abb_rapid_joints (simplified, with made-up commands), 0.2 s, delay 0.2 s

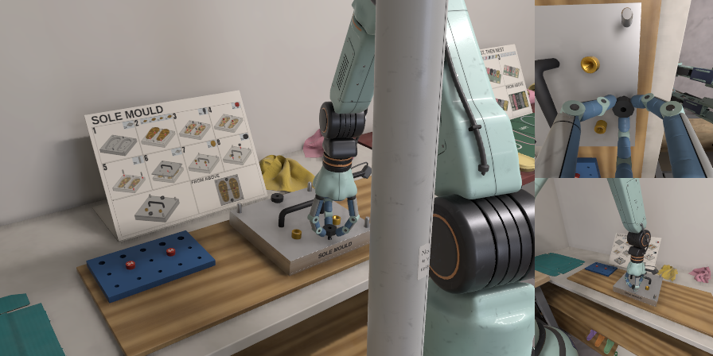R joints 19 26 119 5 27 -172, 385 -144 79, 1 -1 -100, -85 53 -2, 26, tips 0 -21 146, 17 10 146, -19 11 146. Torso joints 279. Base. Camera -297 527 657, 73 -53 -44, -58 -82 3
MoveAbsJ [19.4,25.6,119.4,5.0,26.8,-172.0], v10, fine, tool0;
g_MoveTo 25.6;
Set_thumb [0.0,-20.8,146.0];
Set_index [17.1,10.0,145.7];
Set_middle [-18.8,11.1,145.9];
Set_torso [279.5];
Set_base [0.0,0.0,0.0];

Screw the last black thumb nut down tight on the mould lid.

MoveAbsJ [19.7,23.1,118.9,5.3,30.3,-172.4], v60, fine, tool0;
g_MoveTo 10.7;
Set_thumb [-1.0,-11.8,143.0];
Set_index [9.2,4.9,142.7];
Set_middle [-6.7,3.0,139.9];
Set_base [-0.1,-0.2,0.0];
